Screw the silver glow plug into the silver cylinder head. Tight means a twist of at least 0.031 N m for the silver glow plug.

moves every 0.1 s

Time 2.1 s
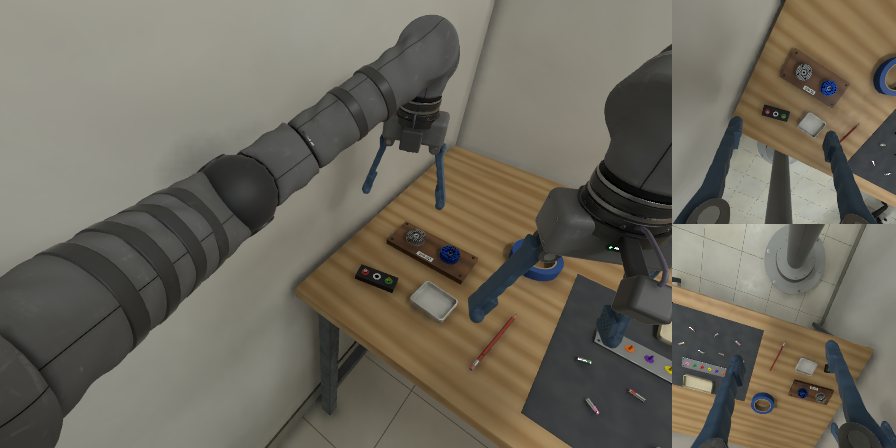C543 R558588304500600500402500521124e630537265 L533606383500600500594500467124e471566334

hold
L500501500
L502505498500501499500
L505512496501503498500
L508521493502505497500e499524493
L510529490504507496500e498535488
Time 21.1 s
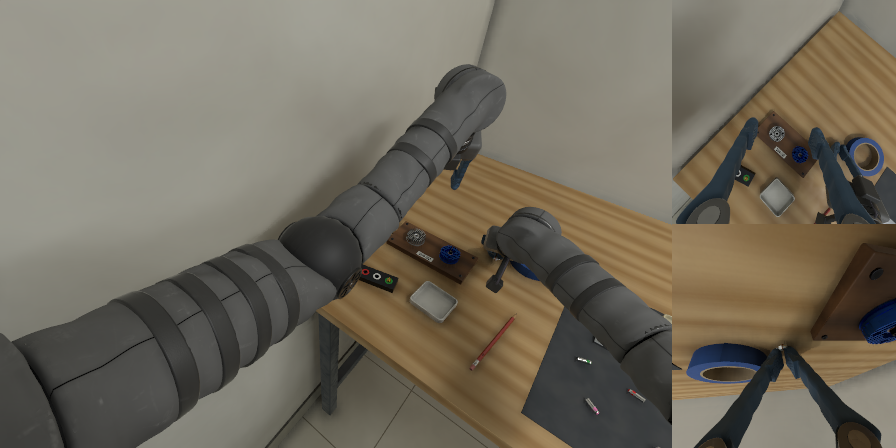C543 R599657394524579557408500538003e597592275 L553613406505590544599500489080e496576318

R490501473494499503500
R490501473493498503500
R491501473493498502500
R490501473493498502500
R491501474494498502500
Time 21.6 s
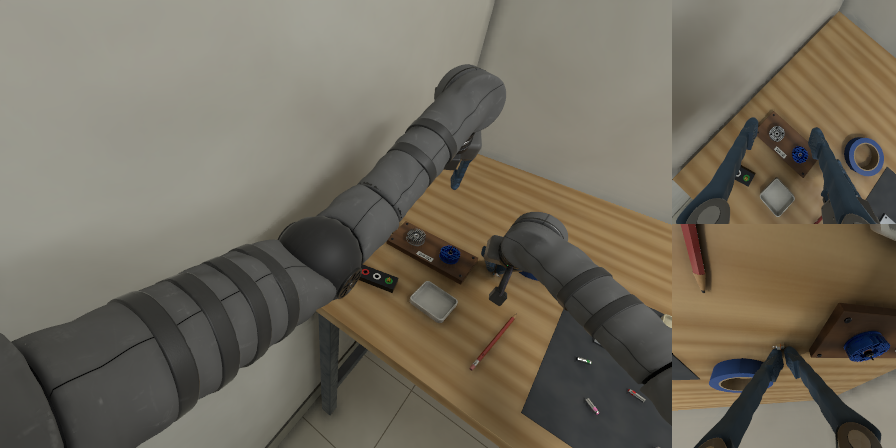C543 R595657383520584550407500536003e603596269 L553613406505590544599500489080e496576318

R491501474494498502500
R492501476494498502500e510501491
R492500479495499502500
R494501483495499502500
R495501485
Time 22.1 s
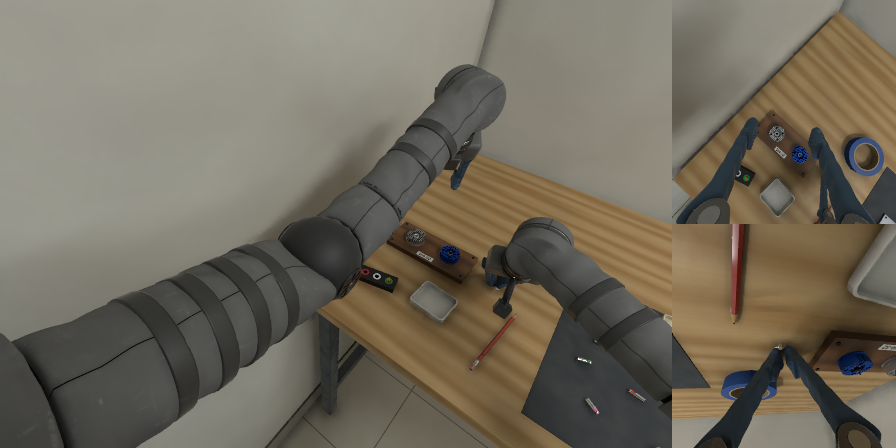C543 R591657373516588544406500534003e607597265 L553613406505590544599500489080e496576318

R496501489497499501500
R496501491
R498500494498500501500
R499500496
R500500498499500500500
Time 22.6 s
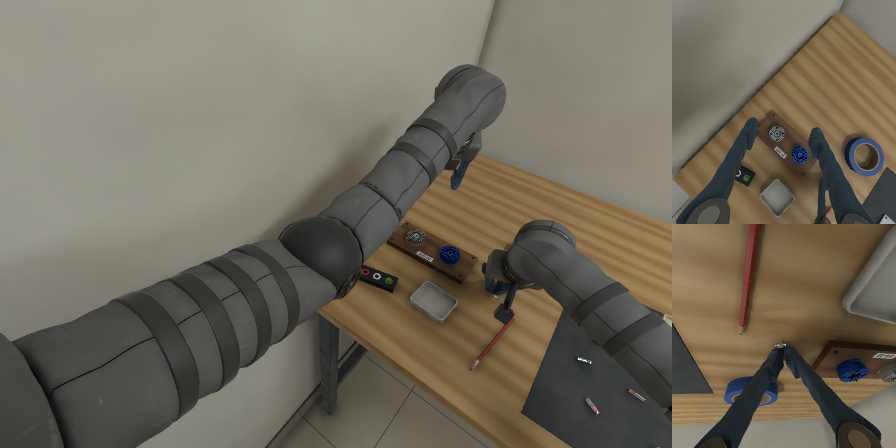C543 R589657369515590542406500534003e608598263 L553613406505590544599500489080e496576318

R500500499
hold
hold
R500494502
R501489503499498500506
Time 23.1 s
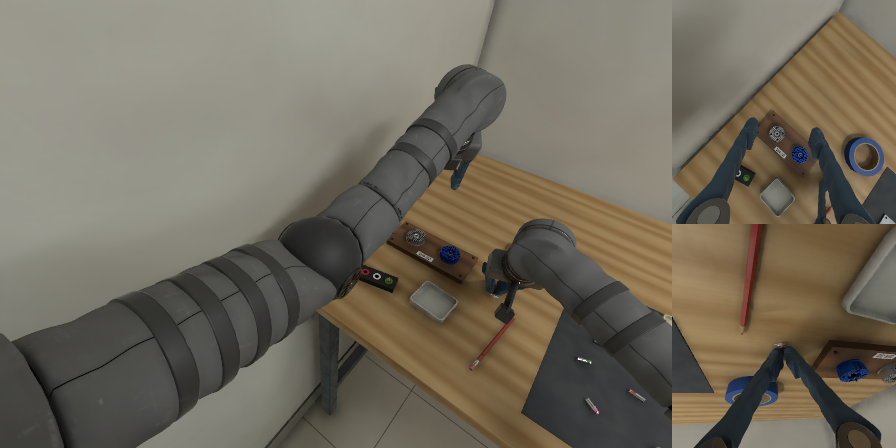C543 R590657369515590541406500533003e608598263 L553613406505590544599500489080e496576318

R500488502497487498500
R500492498493474496513
R499495495489461494500
R498496493486453493507
R498496492485448493500
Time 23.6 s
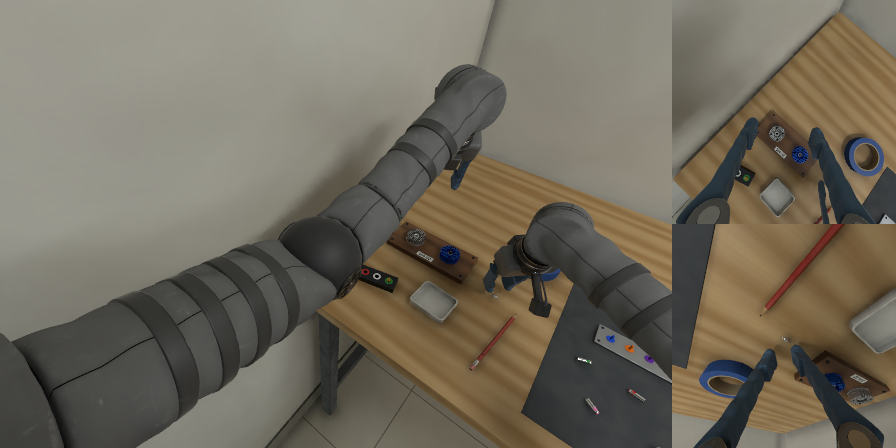C543 R589653368504594533401509487023e611592266 L553613406505590544599500489080e496576318

R499496491484446493507
R499498490484445493500
R498500490484446492500
R499502490485449493500
R499502492487454493500
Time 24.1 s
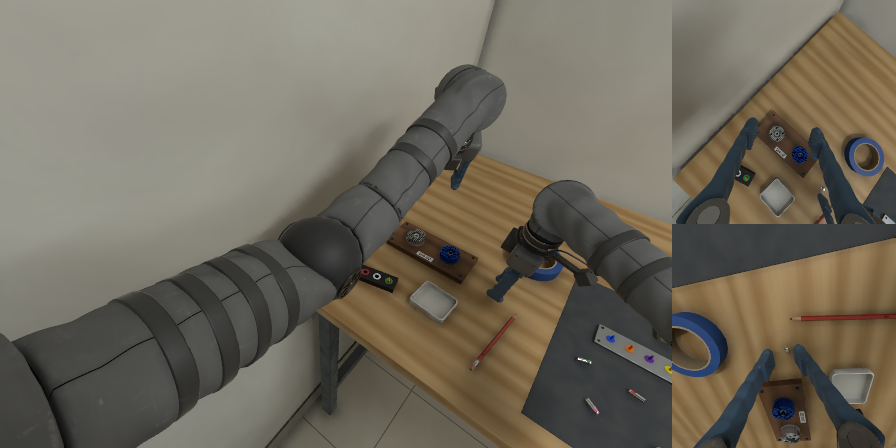C543 R589653364497599510441506420030e607585274 L553613406505590544599500489080e496576318

R500502493489462495500
R500502495492471496500
R500500497495482497500
hold
hold
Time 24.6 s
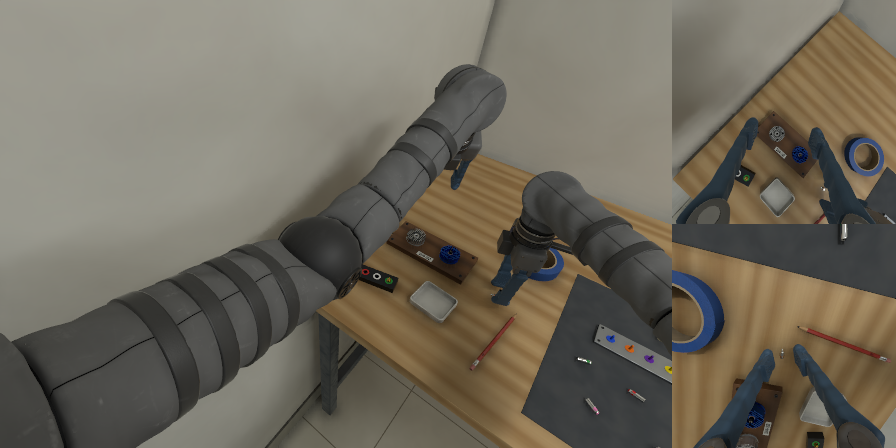C543 R589654362500600500470500404030e602582280 L553613406505590544599500489080e496576318

hold
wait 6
R501503501500507500488
R501505501500514500486
R501508501500517500500
R501508501500517500500
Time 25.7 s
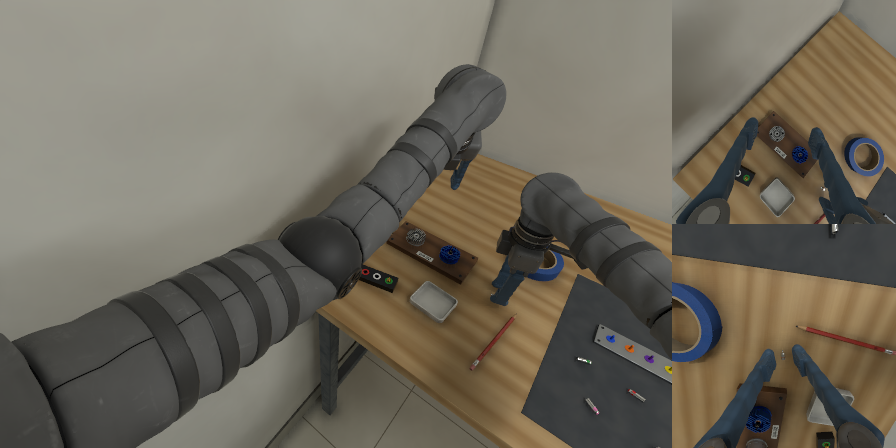C543 R589655362500600500459500409018e601582280 L553613406505590544599500489080e496576318

R501509501
R500508501500506500500
R500507500
R500506500
hold
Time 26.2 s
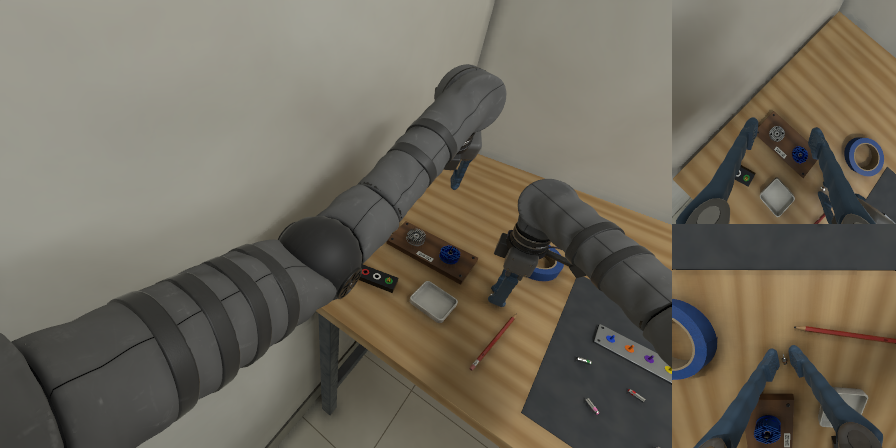C543 R589658363500600500450500413016e599583280 L553613406505590544599500489080e496576318

R500502500
R500501500
hold
hold
R500501500500500500495
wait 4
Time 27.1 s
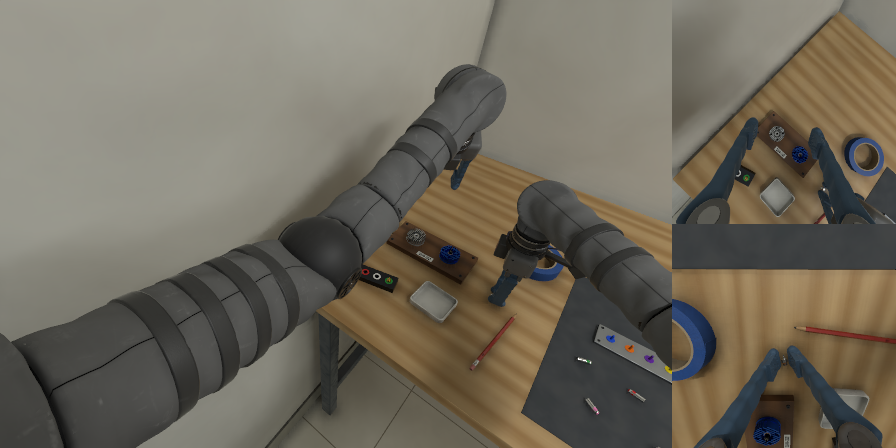C543 R589659363500600500450500413011e599583280 L553613406505590544599500489080e496576318

hold
R500500500500500500496
hold
R500500500
hold
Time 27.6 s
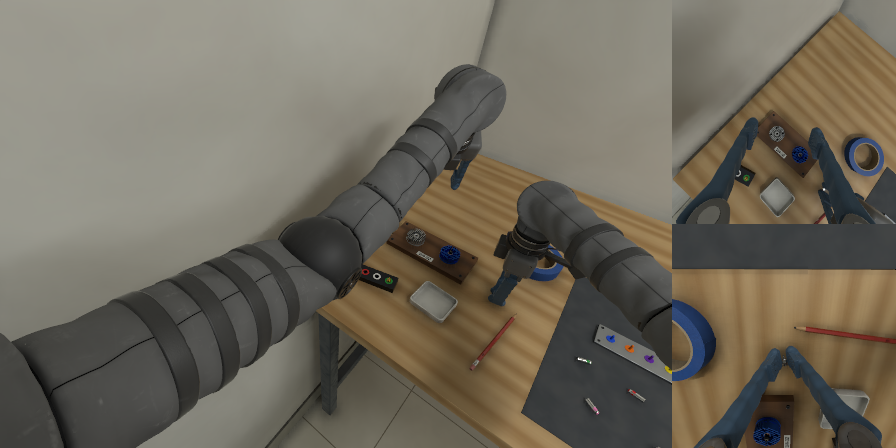C543 R589659363500600500450500413007e599583280 L553613406505590544599500489080e496576318

R500500500500500500497
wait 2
R500499500
R500497500
R500495500
R500493500
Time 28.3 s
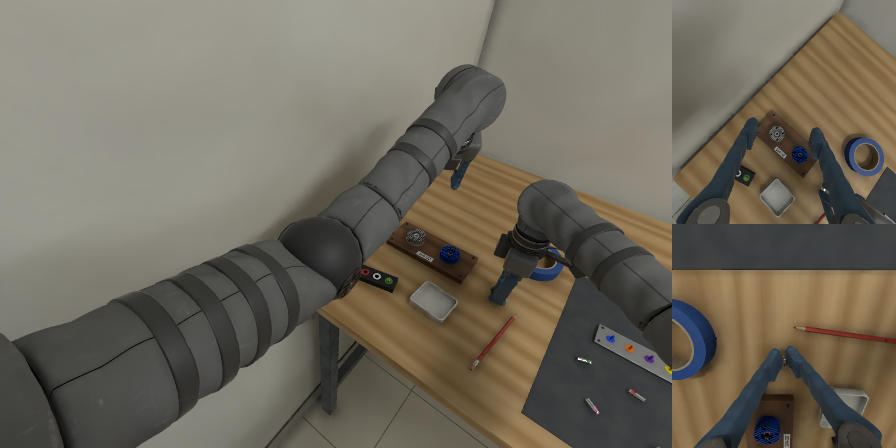C543 R589658362500600500450500413007e600583280 L553613406505590544599500489080e496576318

R500492500
R500491500
hold
hold
R500499500
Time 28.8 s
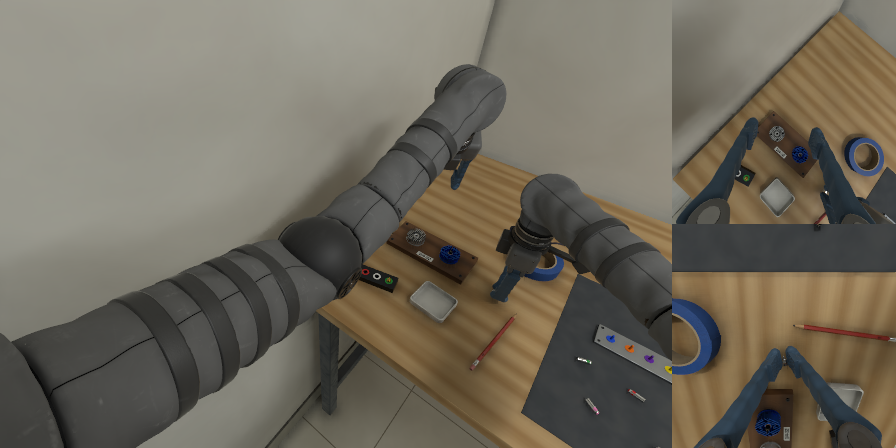C543 R589655362500600500450500413007e601582280 L553613406505590544599500489080e496576318

hold
hold
R500494500
R499489499501499499500
R497486492503494495500
R493487481506488490500
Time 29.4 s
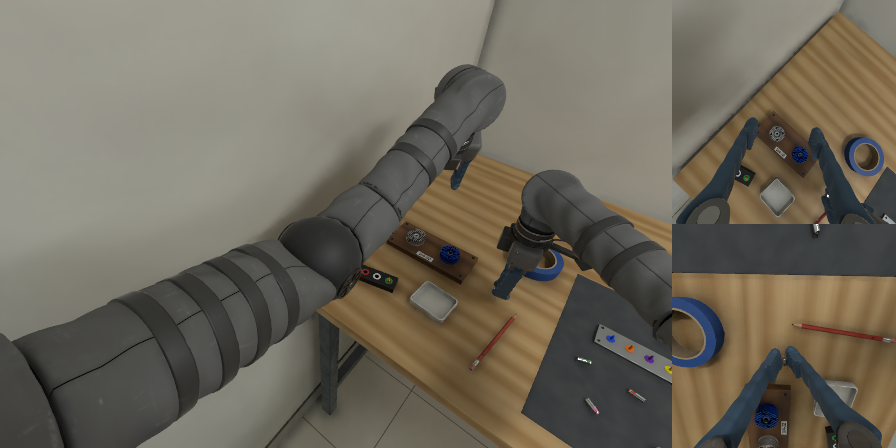C543 R589652361503600502453503412007e603582279 L553613406505590544599500489080e496576318

R488487469509481484500
R483485461512476479500
R475483462513473476500
R466484467513471475500
R458486483514471475500
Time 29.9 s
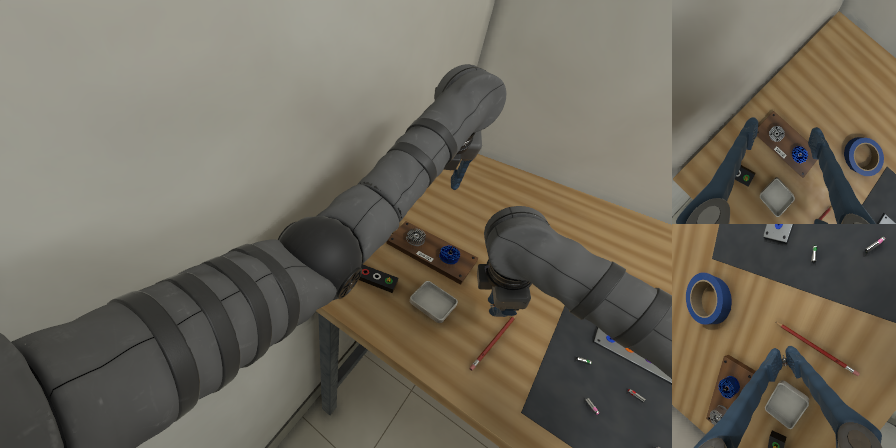C543 R579645347530592526493529405007e614586267 L553613406505590544599500489080e496576318

R452489499514471475500e483506511
R450492514514471475500
R449493523514471475500
R450495527514471475500
R449495529515471475500
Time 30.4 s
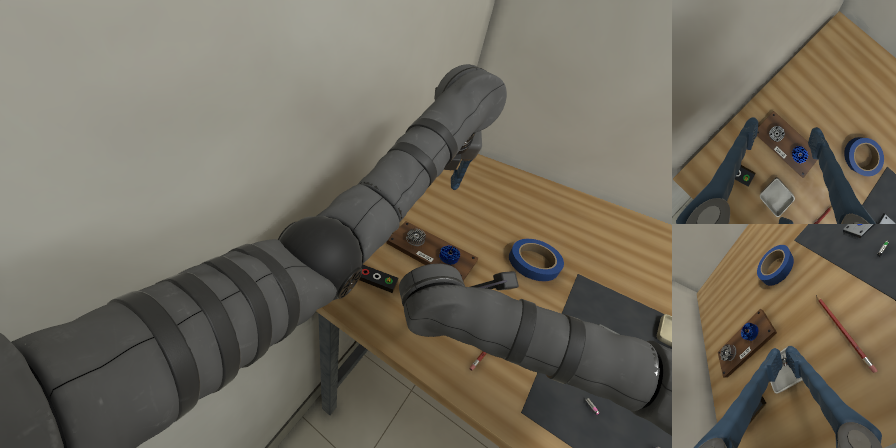C543 R558642354542569559545540420007e604589274 L553613406505590544599500489080e496576318

R449495529515471475500e470494523
R449494529515471475500e471489523
R449495528515471475500e471486523
R449496529515470475500e471484522
R449499529515470475500e469483522
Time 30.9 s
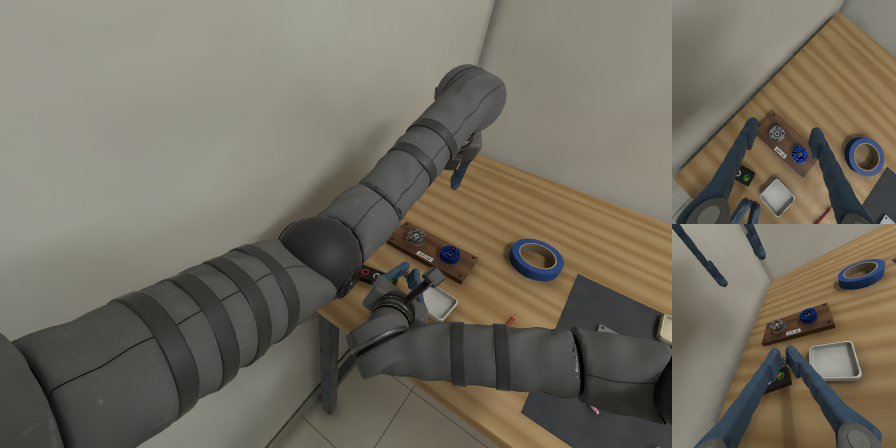C543 R536640367531539587586528456007e591585284 L553613406505590544599500489080e496576318

R451502529515471476500e468483520
R456507527514473477500
R463511525512475480500
R473513520508481484500e479498506
R483511515506486489500e489504501
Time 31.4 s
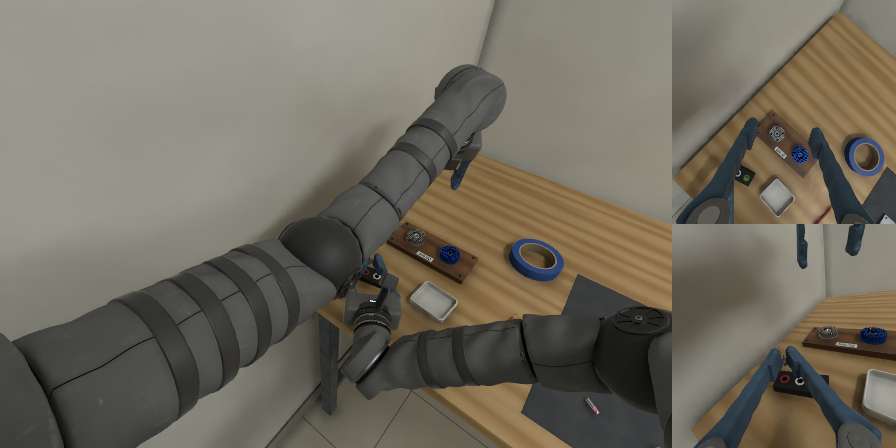C543 R520643378507516599600504492007e578581290 L553613406505590544599500489080e496576318

R491508508503492494500e496506498
hold
hold
hold
hold
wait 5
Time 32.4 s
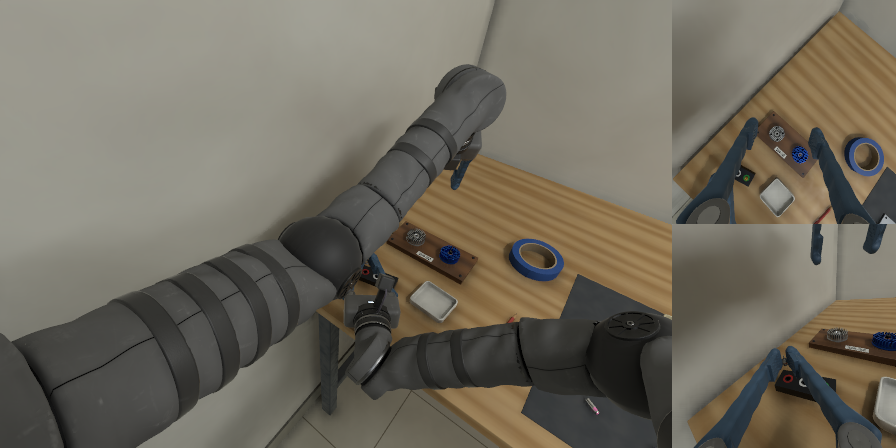C543 R519645379502514599600500498007e576583290 L553613406505590544599500489080e496576318

hold
R500506500
R500512500e497511495
R500515500e497516492
R500514500e498516492
R501512500
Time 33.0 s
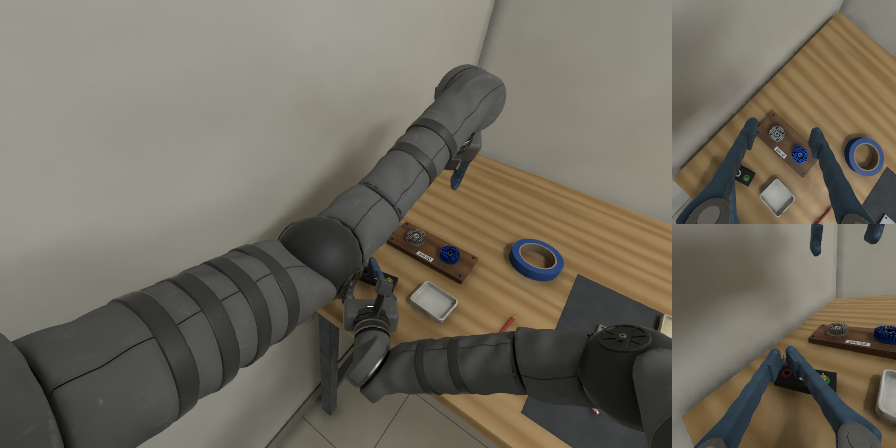C543 R519649379503514599600500497007e575587288 L553613406505590544599500489080e496576318

R500508500
R500506500
hold
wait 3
R500501500500500500508
hold
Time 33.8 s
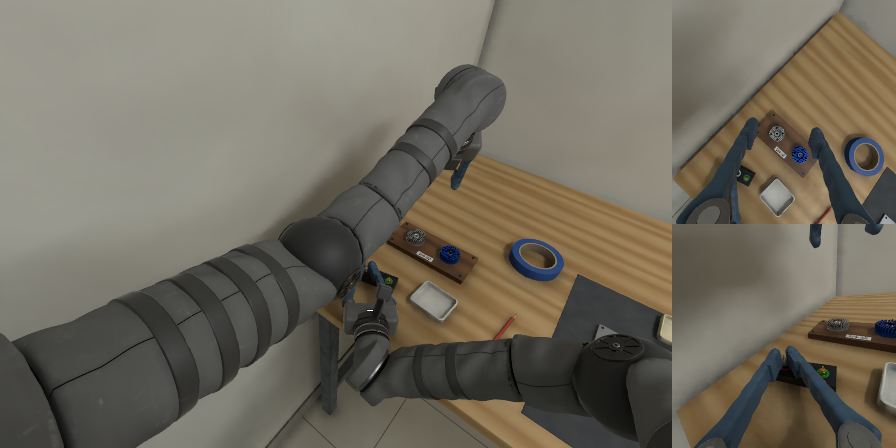C543 R519651379502514599600500498007e575589287 L553613406505590544599500489080e496576318

hold
hold
hold
hold
R501500500500500500507
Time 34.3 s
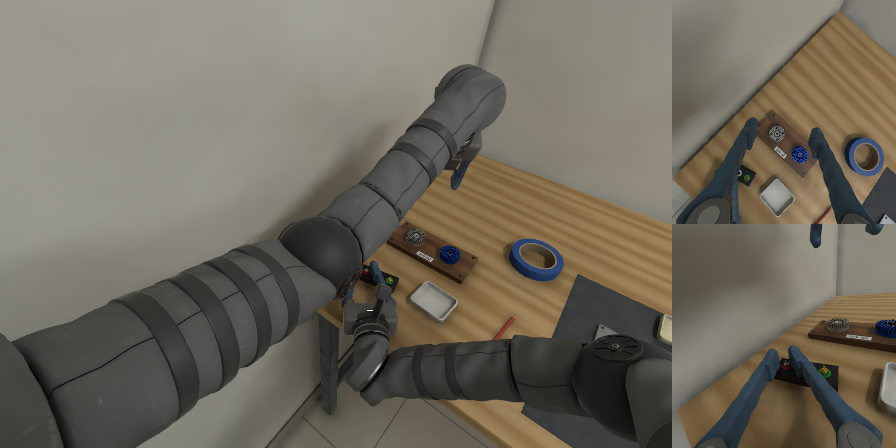C543 R518651379502514599600500498015e575589287 L553613406505590544599500489080e496576318

R501496500
R501490500
R500480500
R499474500
R500476500
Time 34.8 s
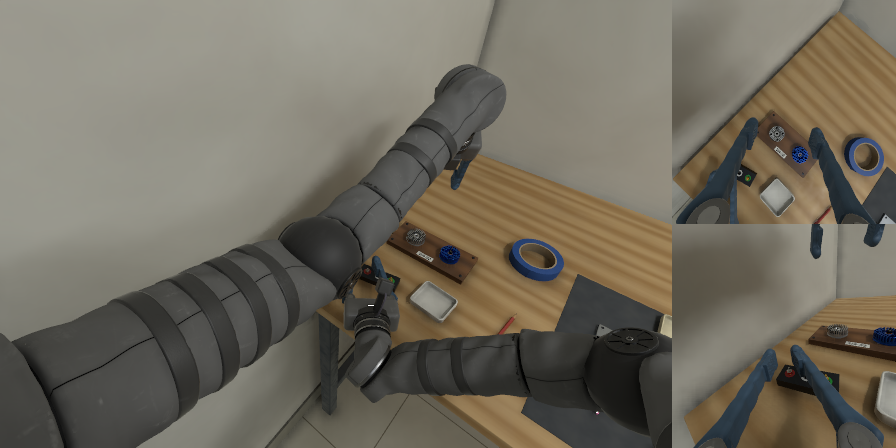C543 R518646379502514599600500498022e577586288 L553613406505590544599500489080e496576318

R501482501
R500490500
hold
hold
hold
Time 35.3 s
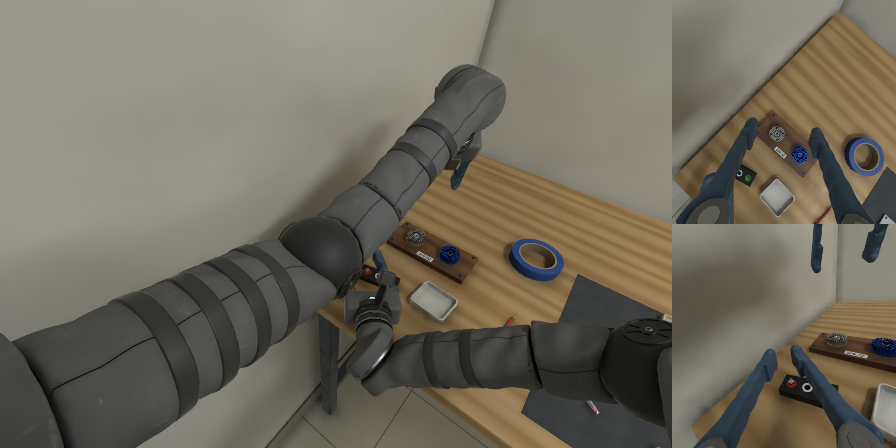C543 R519642379502514599600500498022e580584288 L553613406505590544599500489080e496576318

R507495490498501500500
R515490478497502500500e525492497
R531484465495503500500e543487491
R543481457493503501500e556484485
R558482457492504501500e564480479
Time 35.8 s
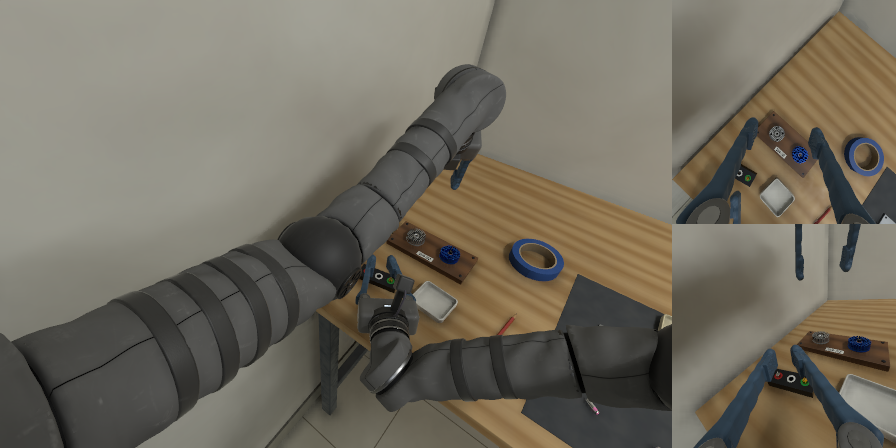C543 R527637369505520598600500495022e592580286 L553613406505590544599500489080e496576318

R567484461492504501500e566476475
R572487466492504500500e564472471
R574488469492505500500e561469467
R575488470492505501500e558466464
R576489471492505501500e555463459
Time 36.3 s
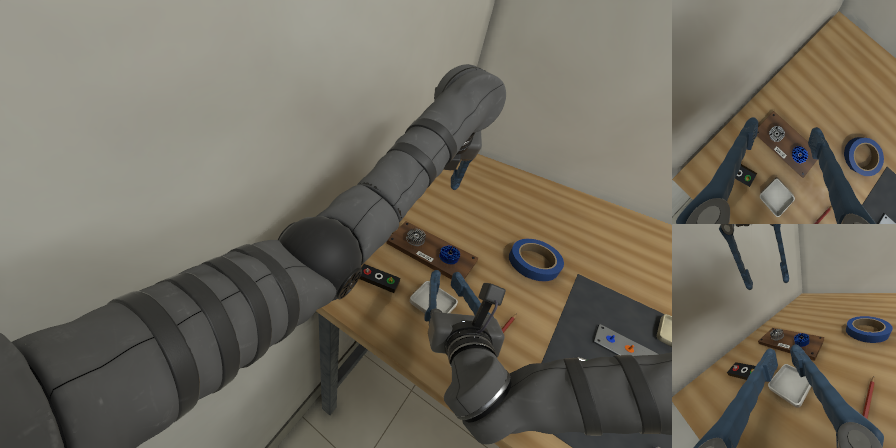C543 R556631354510531594599501489022e619568273 L553613406505590544599500489080e495576318

R576490471491505501500e555468448
R576490471491505501500e552471441
R572490471492505501500e547476436
R566490473493504500500e539479436
R556492478494503500500
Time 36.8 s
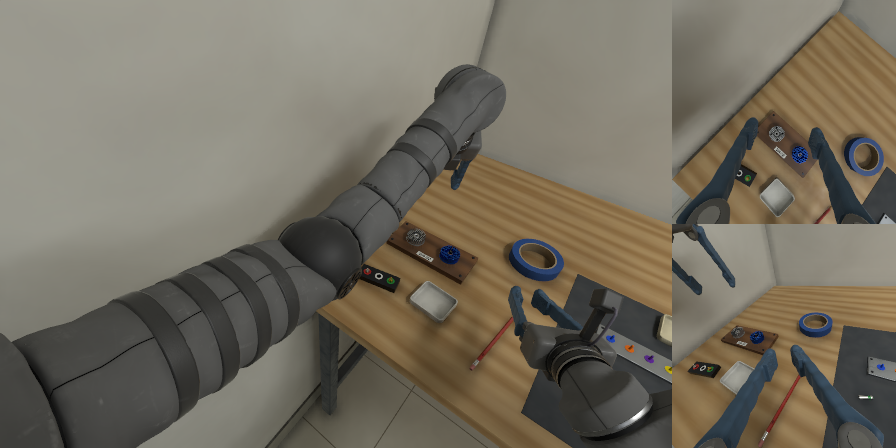C543 R587627341516543589598500483022e640556249 L553613406505590544599500489080e495576318

R545493483495502500500e521486453
R528496489e513492470
R514497494498501501500e506497484
hold
hold
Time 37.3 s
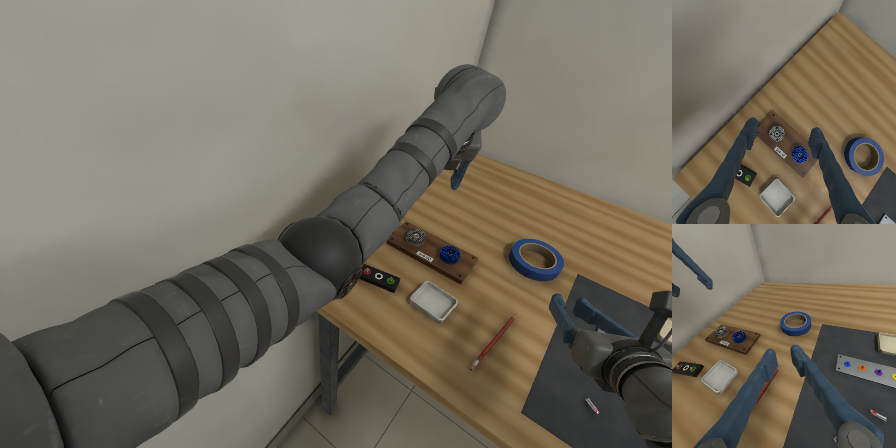C543 R599625336517547587598500481022e645552236 L553613406505590544599500489080e496576318

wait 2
L500501500
L498504499500501500500
L494511497500502500500
L488518495499504499500
L483526491499506499500e479535494
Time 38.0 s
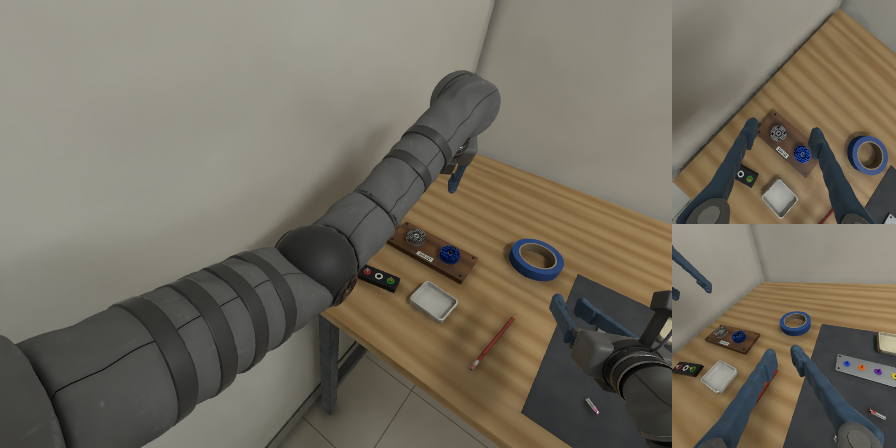C543 R599625336517547587598500481022e645552236 L551616405506590544599499487080e494580317

L477533487499507498500e472544491
L472538481499509499500e467551485
L467541474499510499500e464555479
L465541468499512499500e461556473
L462539463500512500500e458554468
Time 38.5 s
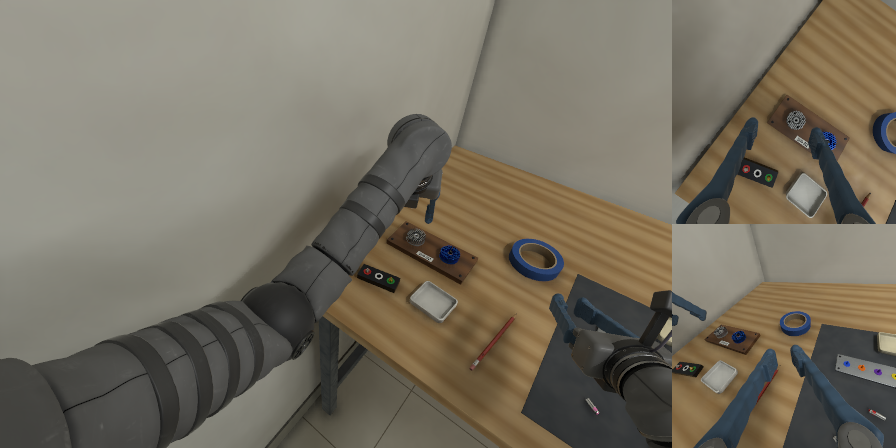C543 R599625336517547587598500481022e645552236 L539631397514590541596497474080e480601310

L462536459500513501500e458550465
L464531456501513501500e459544464
L468526457500512501500e462537465
L473520460500511502500
L478514467500509502500
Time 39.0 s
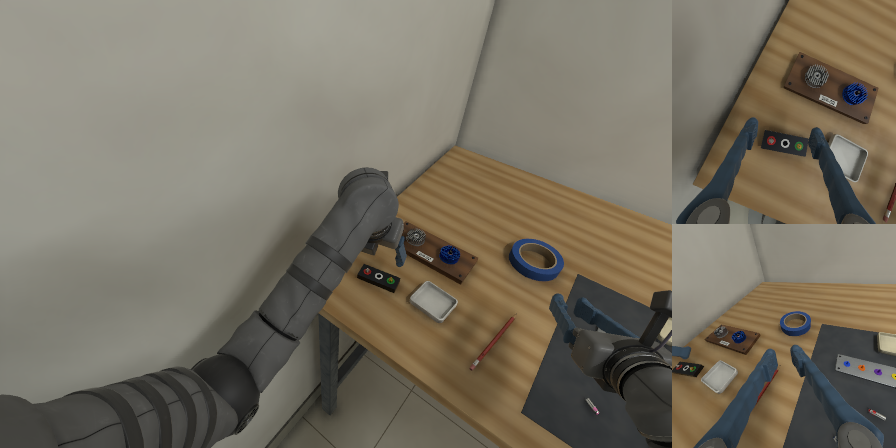C543 R599625336517547587598500481022e645552236 L525644379520590540590499456080e462620295

L485509475500507501500
L491505485
hold
hold
hold
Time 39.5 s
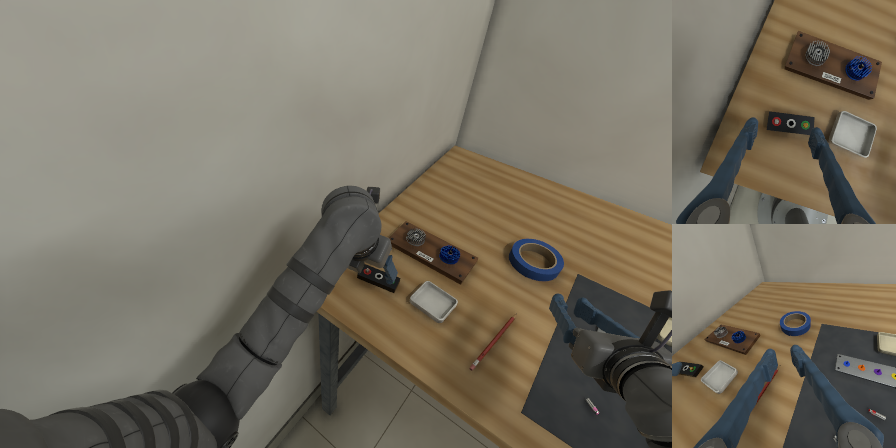C543 R599625336517547587598500480022e645552236 L521646373522590538587500451080e457624290

hold
hold
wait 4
L500504507500500500460
L500508513500500500460
L499511519500500500460
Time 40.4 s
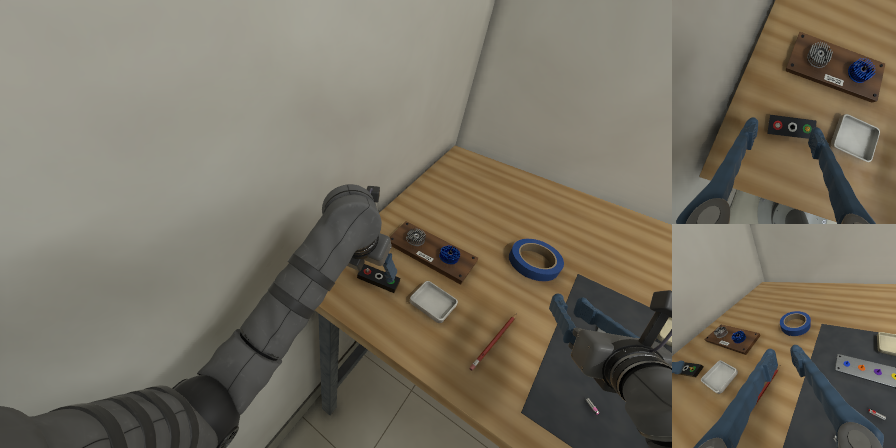C543 R599625336517547587598500480022e645552236 L521648375522590538587500451080e457623291

L499512519
L499512514501500500460
L500512508501500500460
L501510504501500500475
L501508502500500500500
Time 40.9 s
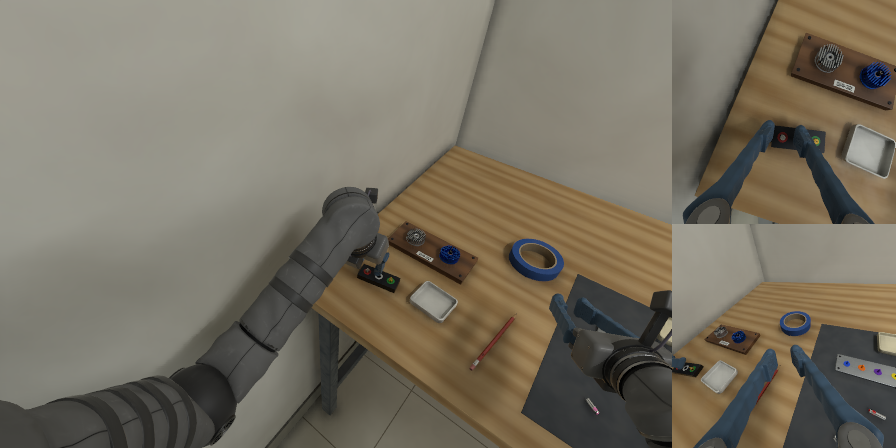C543 R599625336517547587598500480022e645552236 L521652380522590539587500451020e456622294

L501506501
hold
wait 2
L500500500500500500485
hold
hold
